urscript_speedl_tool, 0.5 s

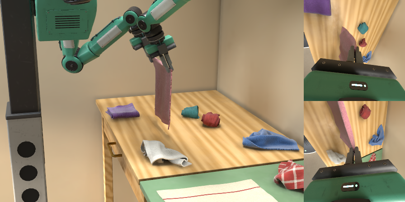R 70 403 1726, 39 92 9, 89 -40 23, 5. L 2 411 1944, 40 91 8, 88 -41 26, 3. Base. Camera 846, 0 30 95, 100 0 0

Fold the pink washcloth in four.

speedl(in_tool([0.001, -0.001, 0.004, -0.01, 0.01, -0.02]), a=5) # right
rq_move(244) # right
speedl(in_tool([0.001, 0.000, -0.002, -0.01, 0.02, 0.00]), a=5) # left
rq_move(247) # left
set_base([0.000, 0.000, 0.000])
